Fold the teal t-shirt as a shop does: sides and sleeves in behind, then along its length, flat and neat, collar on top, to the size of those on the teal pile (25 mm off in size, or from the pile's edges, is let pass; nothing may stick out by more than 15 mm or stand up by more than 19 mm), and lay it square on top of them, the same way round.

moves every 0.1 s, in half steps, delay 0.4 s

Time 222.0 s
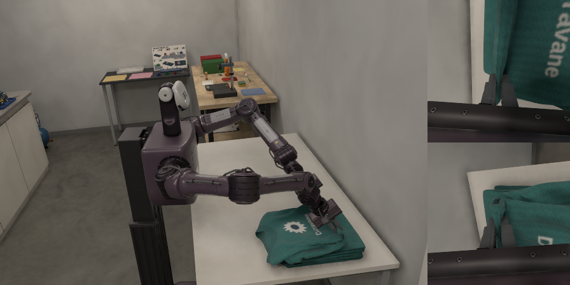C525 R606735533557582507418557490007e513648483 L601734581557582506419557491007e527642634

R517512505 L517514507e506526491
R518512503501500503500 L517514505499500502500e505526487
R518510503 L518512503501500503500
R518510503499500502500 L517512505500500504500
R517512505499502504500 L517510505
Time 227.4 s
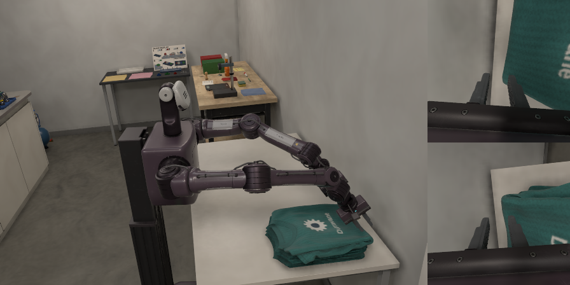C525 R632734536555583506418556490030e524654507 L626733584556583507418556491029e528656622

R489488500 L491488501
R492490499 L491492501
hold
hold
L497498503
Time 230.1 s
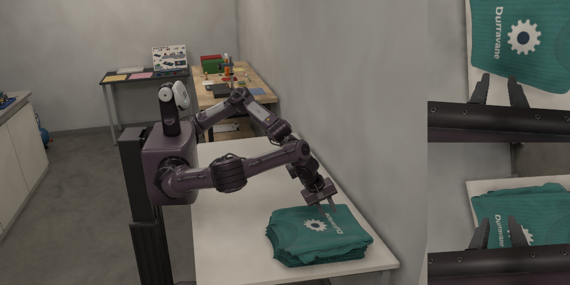C525 R590705522541591505409541490030e501633476 L585705570541591505409541490029e520626630

R490492498499500502500 L487492499499500502500e495494491
L496498500
hold
hold
R494506493508502501500
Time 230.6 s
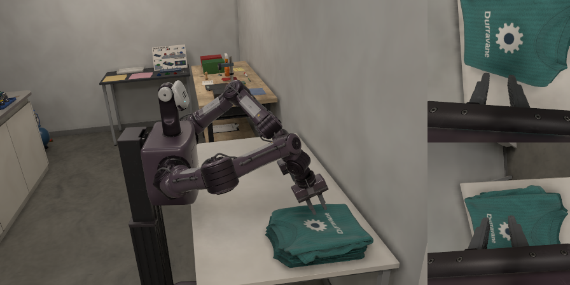C525 R582700519538593504408538489030e496630472 L576700568538593504408538489029e515619629

R491514484517504500500
R488522471523504501500
R486526464529504503500
R487528463532506502500
R488526465532506502500
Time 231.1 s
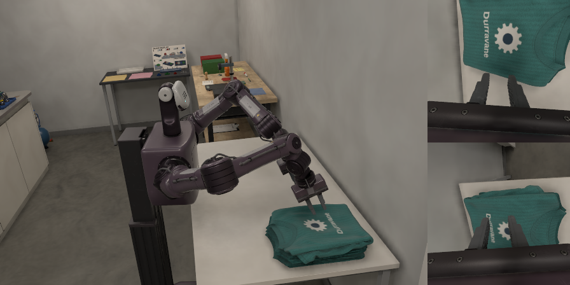C525 R581700518536593506407537491030e495631471 L576699568537593504408537489029e515619629

R488524470529506503500
R491518475523506503500
R492514482517504500500
R494508489513502501500
R494504493
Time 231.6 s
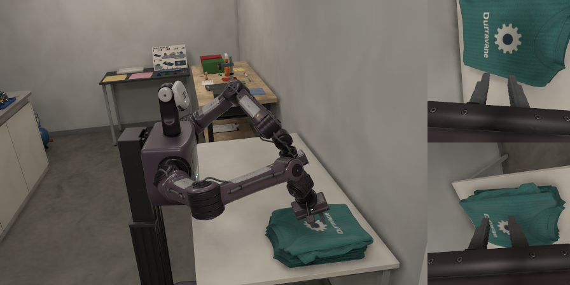C525 R578707509536589529407536505030e484643459 L576699567537593504408537489029e515619629

hold
hold
hold
hold
R494506498506500500500
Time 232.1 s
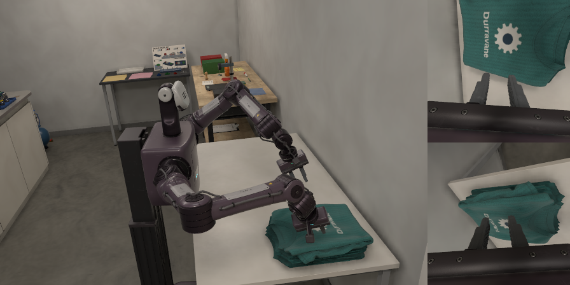C525 R577711503535584541407533513030e479649455 L576699567537593504408537489029e515619629

R490514494514502503500
R483524489521502506500
R482528486526502506500
R481532484526502506500
R480530486526502506500
R482530486527502507500
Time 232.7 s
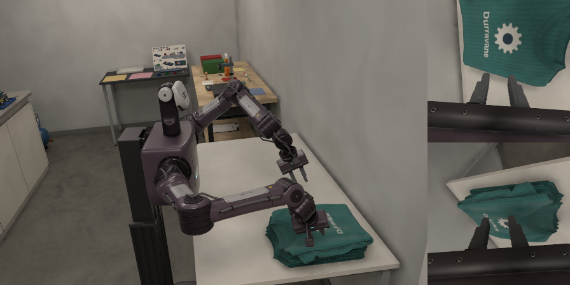C525 R576713502535583544406531516030e478651454 L576699567537593504408537489029e515619629

R482530486527502507500
R480530486527502508500
R481530484525502508500
R483526484524502505500
R485522490520502504500
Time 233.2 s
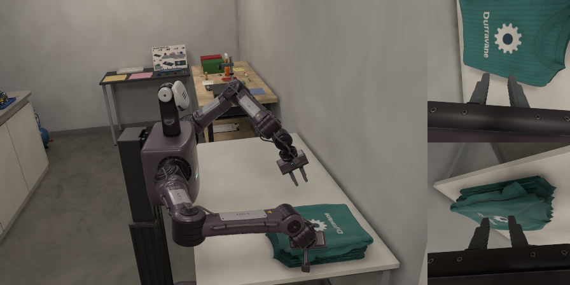C525 R571722498531571563405520524030e473657451 L576699567537593504408537489029e515619629

R488514493514502503500
R491508494509502504500
R494504498
hold
hold
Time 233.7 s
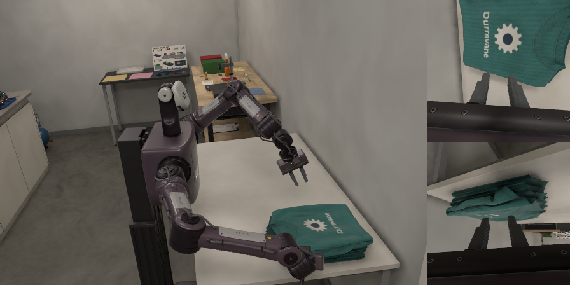C525 R568729494528558577405509528030e471662451 L576699567537593504408537489029e515619629

hold
hold
hold
R500496504
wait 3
R496498505500494496500 L488504497501502498500
